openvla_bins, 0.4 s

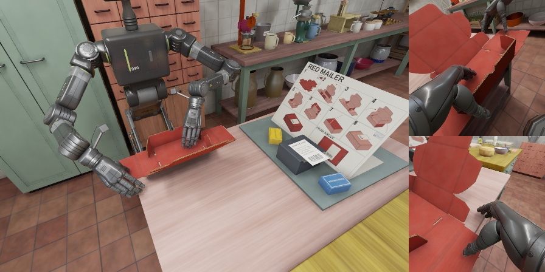R -260 155 766, 44 45 78, 65 43 -62, 96, tips 15 -12 123, 21 105 125, 4 107 125, -13 101 123, -28 103 103. L -84 3 946, -20 77 61, 4 -61 79, 96, tips 15 8 124, 21 -106 124, 3 -106 125, -12 -107 121, -28 -105 102. Base. Camera 1430, -4 -78 -62

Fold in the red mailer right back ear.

134 102 145 128 131 130 255 128 128 128 128 128 128 128 128 128 128 130 127 128 128 128 129 128 128 128 128 128 224 128 128 128 128 128 128 128 128 128 128 128 128 128 128 128 128 128 129
